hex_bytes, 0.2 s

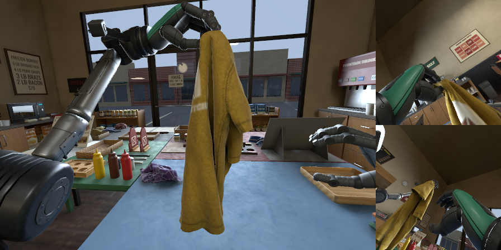R 252 133 285, -92 13 38, -12 -99 3, 56, tips 15 11 124, 21 82 125, 4 82 125, -12 83 121, -28 85 109. L 50 -101 341, 82 53 -21, -52 85 12, 0, tips 18 -45 121, 21 -61 125, 4 -59 124, -12 -56 122, -27 -57 109. Base. Head 8 -4. Camera 432, -1 19 98, 100 4 0

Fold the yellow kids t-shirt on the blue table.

8518858B368786A7F96C28008008008008008008008008008008008008008008007F97B37CD800800800FFF800800800800800800800800800800800800800800800800800800800800
